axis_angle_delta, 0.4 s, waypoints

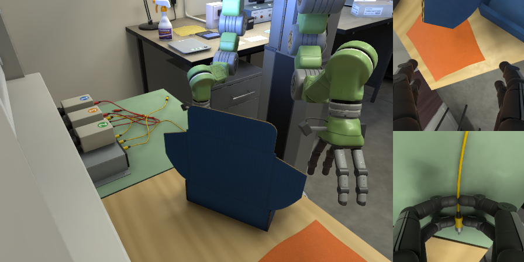R 370 17 -3, 0 0 -100, -94 -35 0, 0, tips 18 -7 130, 18 7 131, -18 12 130, -18 -12 130. L 350 519 175, 22 26 -94, -48 -81 -34, 126, tips 18 74 147, 18 -74 147, -18 -74 147, -18 74 147. Base. Camera 838 744 619, -44 -71 -55, -84 54 -2

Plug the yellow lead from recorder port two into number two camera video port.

right position: 0.1 0.0 0.8; rotation: -0.10 0.42 -0.90 0.5; thumb: 0.0 1.9 -1.5; index: 0.0 -2.8 -2.3; middle: 0.0 -2.8 -2.1; ring: 0.0 2.8 -2.1
left position: 0.1 0.0 0.0
base: 0.0 0.0 0.0
